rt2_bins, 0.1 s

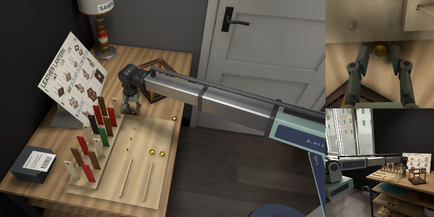R 889 -307 25, 0 0 -100, 100 0 0, 38. Base. Camera 604 458 917, 12 -66 -74, -98 -19 1

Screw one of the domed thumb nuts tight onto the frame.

0 128 128 128 128 128 128 155 128 128 128
